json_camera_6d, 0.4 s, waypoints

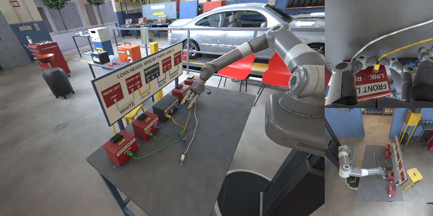R 219 -54 1152, -35 75 56, -47 38 -80, 4, tips 0 -18 158, 30 109 168, 0 10 160, -30 109 169. Base. Camera 679, -8 -81 -58
{"arm": {"position": [0.219, -0.054, 1.152], "rotation": [0.811, 0.541, -0.224, -0.472, 0.377, -0.797], "gripper": 0.004, "thumb": [0.000, -0.018, 0.158], "index": [0.030, 0.109, 0.168], "middle": [0.000, 0.010, 0.160], "ring": [-0.030, 0.109, 0.169]}, "base": [0.000, 0.000, 0.000]}

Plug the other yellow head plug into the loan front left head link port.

{"arm": {"position": [0.209, -0.057, 1.158], "rotation": [0.812, 0.540, -0.222, -0.469, 0.377, -0.799], "gripper": 0.000, "thumb": [0.000, -0.012, 0.155], "index": [0.030, 0.097, 0.175], "middle": [0.000, 0.000, 0.155], "ring": [-0.030, 0.108, 0.170]}, "base": [0.000, 0.000, 0.000]}
